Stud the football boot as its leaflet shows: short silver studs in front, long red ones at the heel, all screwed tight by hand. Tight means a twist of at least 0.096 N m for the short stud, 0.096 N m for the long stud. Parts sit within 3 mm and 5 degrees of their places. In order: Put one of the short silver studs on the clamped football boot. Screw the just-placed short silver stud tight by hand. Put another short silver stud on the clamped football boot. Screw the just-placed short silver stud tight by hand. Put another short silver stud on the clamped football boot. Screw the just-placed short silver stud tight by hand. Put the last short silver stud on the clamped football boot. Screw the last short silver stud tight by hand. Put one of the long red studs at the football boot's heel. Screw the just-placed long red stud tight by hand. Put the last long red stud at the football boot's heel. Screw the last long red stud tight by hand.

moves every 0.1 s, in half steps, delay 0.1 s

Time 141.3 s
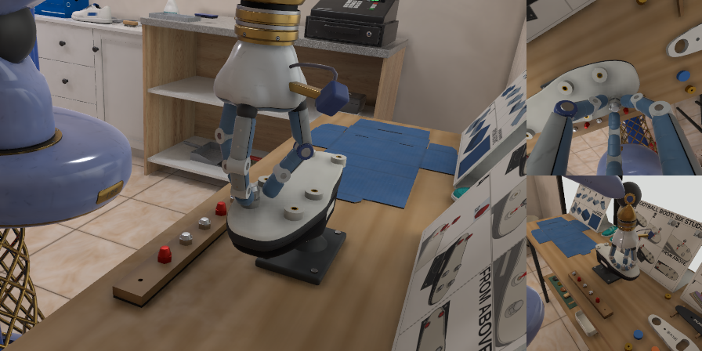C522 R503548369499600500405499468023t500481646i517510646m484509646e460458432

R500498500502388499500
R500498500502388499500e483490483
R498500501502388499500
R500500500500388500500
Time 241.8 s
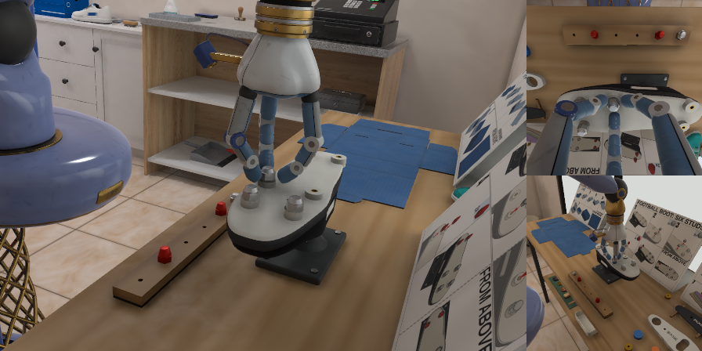C522 R508547382500600500573500568023t500480647i517510647m483510647e445449419

R498500501500388500500
R500502500502388499500e494500489
R499502498502388499500
R500502500500388500500
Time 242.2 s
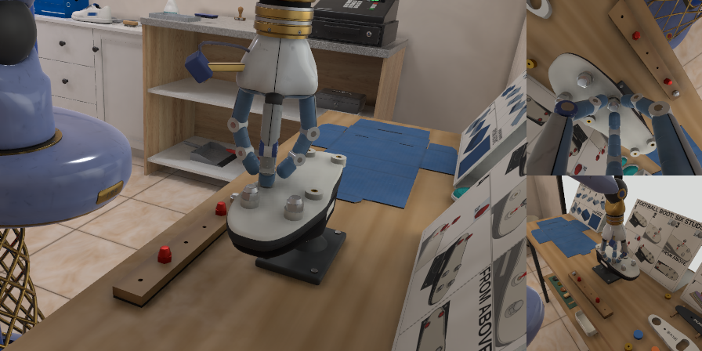C522 R508548382500600500498500600023t500480647i517510647m483510647e443449416

R500500500500406500500
R500500500500448500500
hold
hold
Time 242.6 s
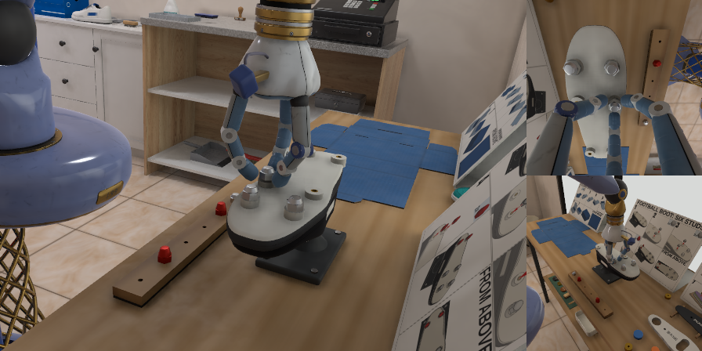C522 R508548382500600500438500579023t500480647i517510647m483510647e442449414

Rt500502500i498498500m501499500
Rt500505500i495497500m504497500
Rt500505500
Rt500505500i495497500m504497500
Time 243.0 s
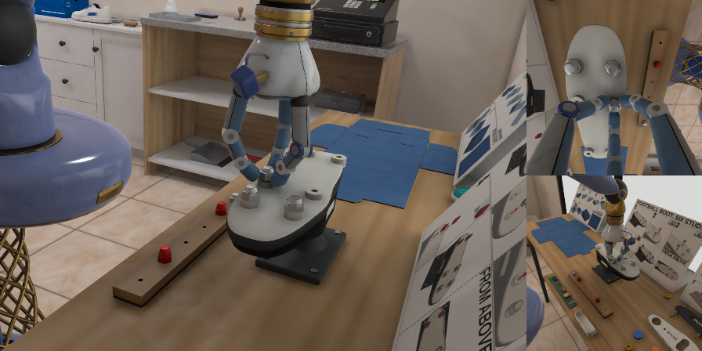C522 R508548382500600500438500579017t500484647i514508647m485508647e442449414

Rt500501500i499499499m505497500
Rm503499500
Rt500505498i493496497m504498498
Rt500508496i489494495m507496495
R500500500500502500500
R500500500500536500500m507496496
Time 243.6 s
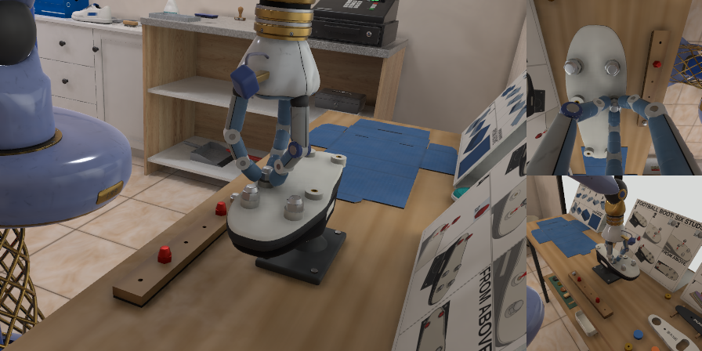C522 R508548382500600500438500579013t500486647i513507647m488507647e442449414

R498500501500582500500
R498500501500606500500i490494495m508495496
R500500500500612500500t500508496i489494494m509495495
R500500500498612501500t500509496i488494494m510495495
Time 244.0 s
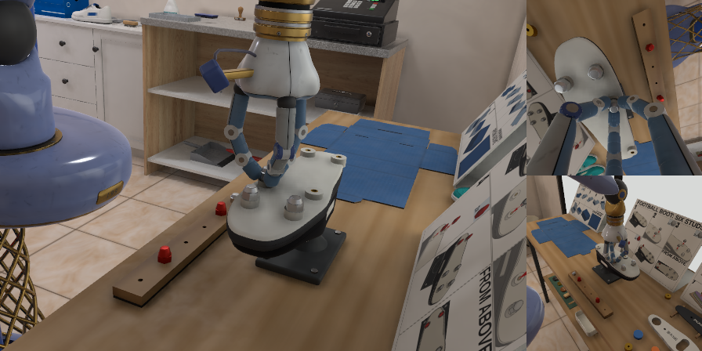C522 R508548382500600500483500599012t500485647i512507647m488506646e443449415

R498498501498612501500t500510496i488493494m511494494
R500498503500612500500
R500500503500612500500
R500500500498612501500e515502522
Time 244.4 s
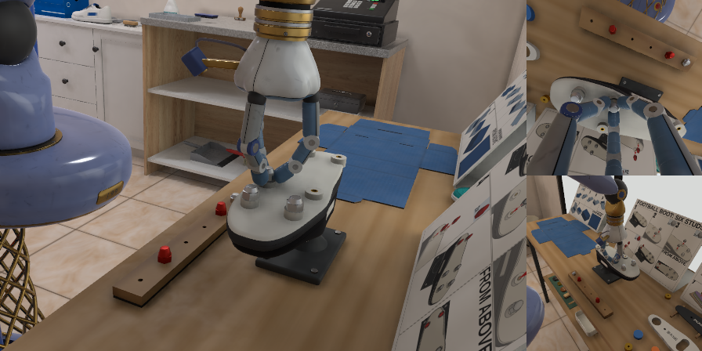C522 R508548382500600500562500578012t500486647i512507647m488506646e444449419

R500500500498612501500
R500500503500612500500
R500500503500612500500
R500500503500612500500
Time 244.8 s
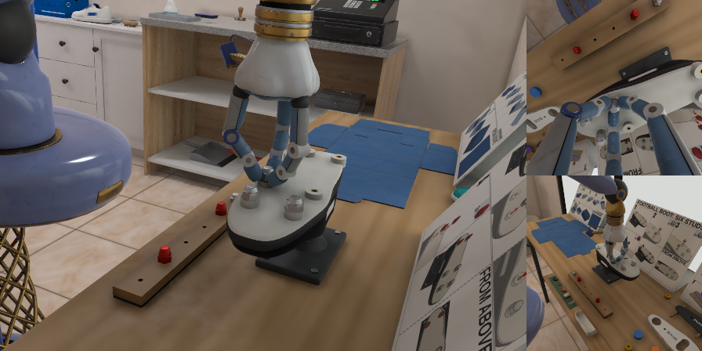C522 R508548382500600500600500506012t500486647i511507647m488506646e447450423

R500498503498612501500
R500500503498612501500
R501500502500612500500
R500500500500610500500e514508524
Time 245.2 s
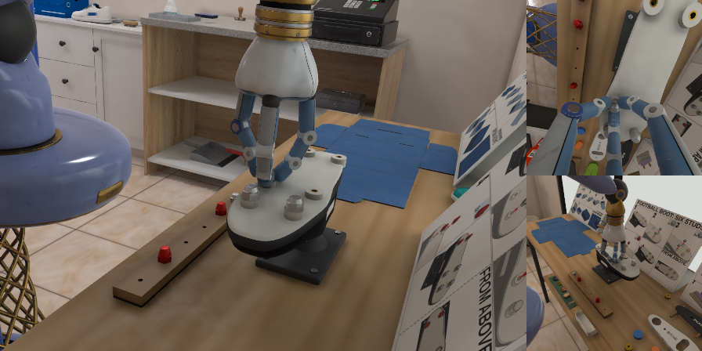C522 R508548382500600500571500429012t500487647i511508647m487507647e449450426

R501500502498612501500i490491493
R500500503498612501500
R498500501497612500500
R501500502497612500500
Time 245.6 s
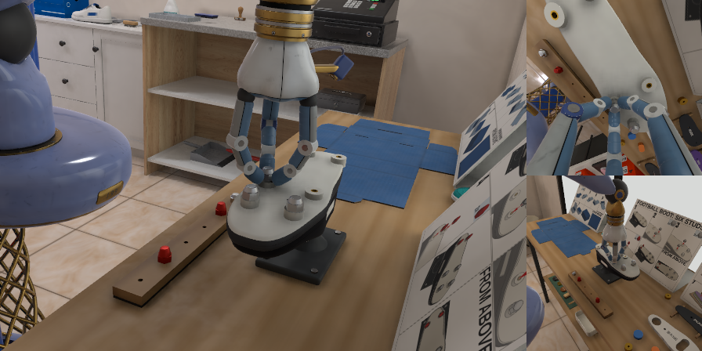C522 R507548382500600500496500400012t500487647i512507647m488507647e452452431

R501500502500612500500
R500500500500612500500
R500500500498612501500
R500500500498612501500t500508496i488493494e523520532
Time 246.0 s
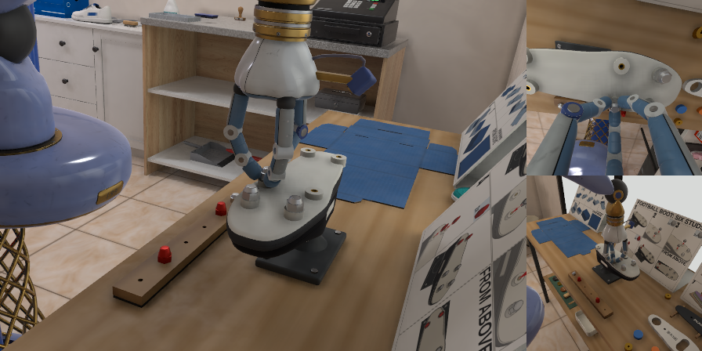C522 R507548382500600500423500437012t500487647i513507647m489507646e455454436

R500500500500612500500
R500500500500612500500
R500500500498610501500
R500500500498612501500
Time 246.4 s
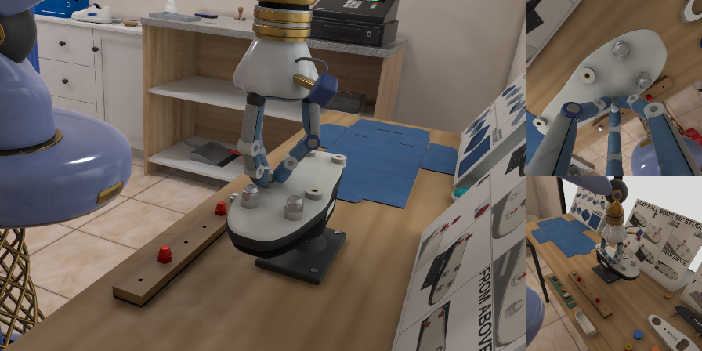C522 R507548382500600500401500515012t500486647i513507647m489507646e460458442

R500500500498608501500e529532533
R500500500500574500500
R500500500500530500500
hold
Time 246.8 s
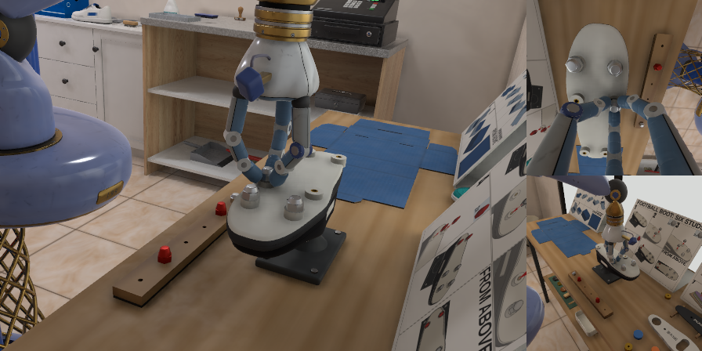C522 R508548382500600500436500577012t500486647i513507647m489507646e465464448

Rt500506497i490496495m506495496
hold
hold
Rt500507497i491495496
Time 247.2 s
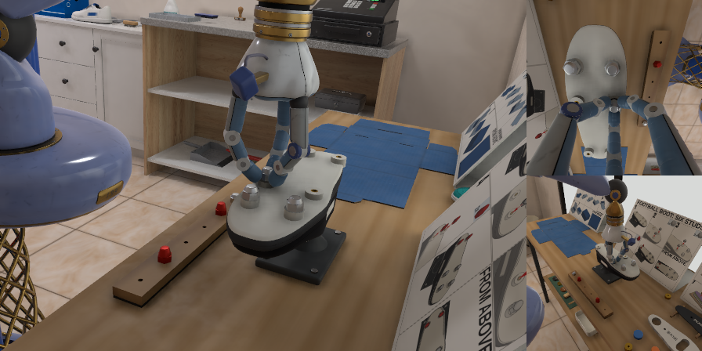C522 R507548382500600500438500578012t500486647i512507647m488507646e465464448

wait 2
Rt500504498i495497497m504497497
Rt500501500i499499500m501499500
Rt500499500i501500500m499500500
Rt500498500i501501500m499501500
Rt500498500i502501500m498501500
Rt500497500i502501500m498501500
Rt500497500i503502500m497502500
hold
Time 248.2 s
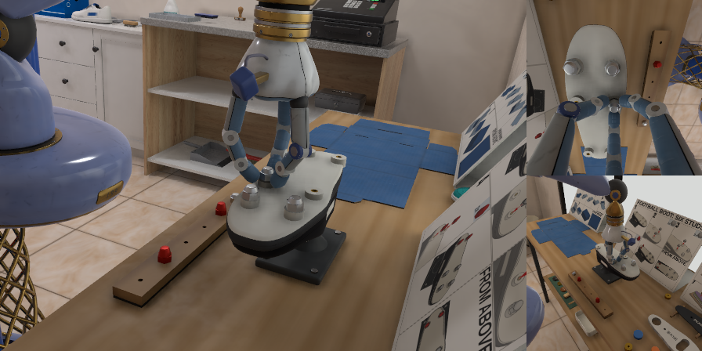C522 R507548382500600500438500578019t500482647i515509648m485508647e465464448

Ri502501499
hold
R500500500500484500500i500500499e500500500
R500500500500440500500
R500498500500404500500
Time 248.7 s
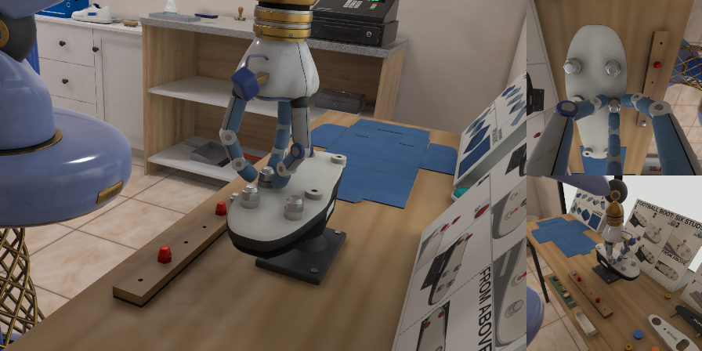C522 R507548382500600500434500575023t500481647i517510647m483509647e465464448

R500496500502390499500
R498496501502388499500
R500498500500388500500
R500498500500388500500
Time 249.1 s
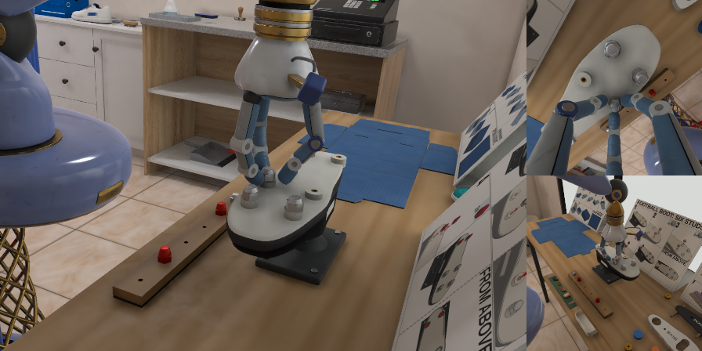C522 R507548382500600500400500509023t500481647i517510646m483509647e460458443

R501498502502388499500
R500498500502388499500e482486478
R500498500500388500500
R500500500500388500500
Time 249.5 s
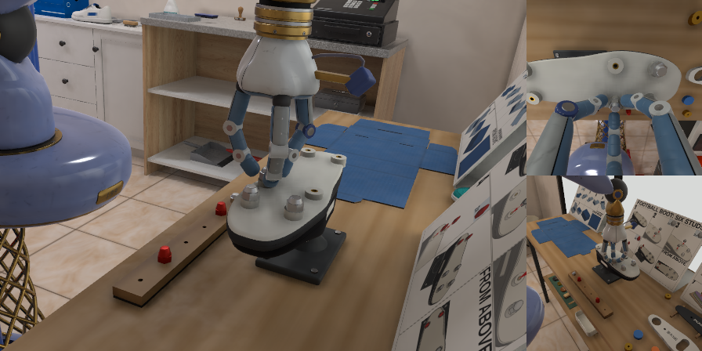C522 R508548382500600500427500432023t500481647i517510646m483509647e456454437

R499500498502388499500
R499500498503388500500
R500500500500388500500
R500498500502388499500
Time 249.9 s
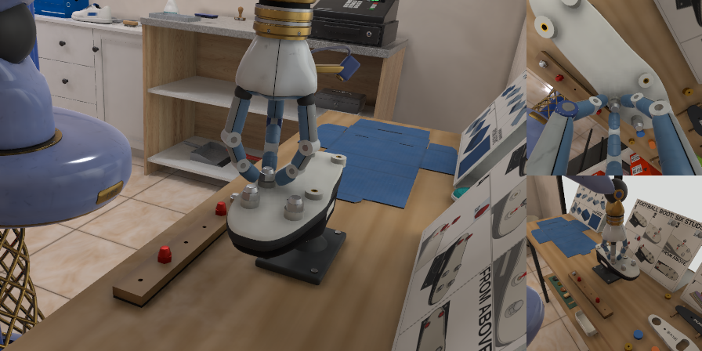C522 R507548382500600500502500400023t500481647i517510646m483509647e452452432

R498498501503388500500
R500500500500390500500
R500500500500388500500
R499500498502388499500
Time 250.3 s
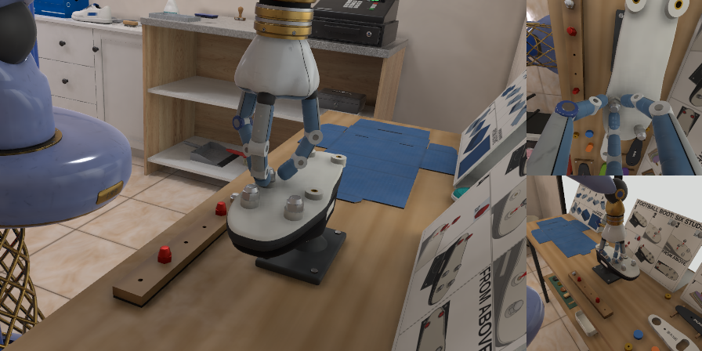C522 R508548382500600500575500434023t500481647i517510646m483509647e449450427

R500500500503388500500e494498487
R500500500500388500500
R500500500500388500500
R499498498502388499500
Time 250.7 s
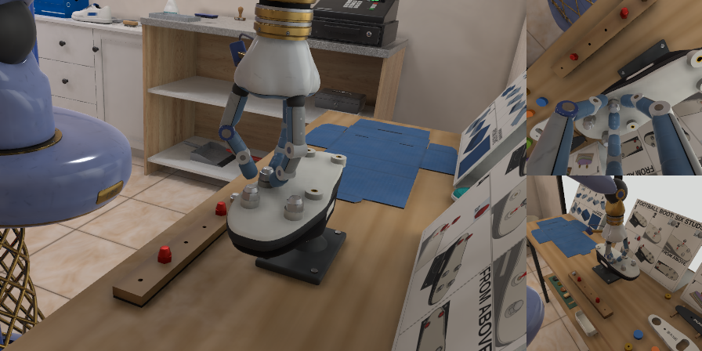C522 R508548383500600500599500513023t500481647i517510646m483509647e447450423

R500498500503390500500
R500500500501390502500
R500502500500388500500
R500502500502388499500
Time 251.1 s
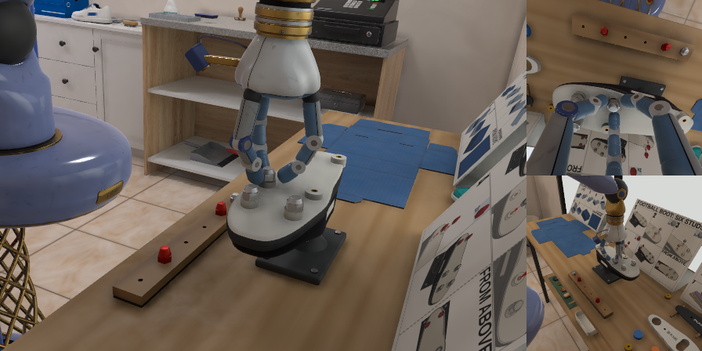C522 R508548382500600500557500582023t500481647i517510646m483509647e445449419

R500500500502388499500
R500502500502388499500
R500502500500388500500
R498502501500406500500
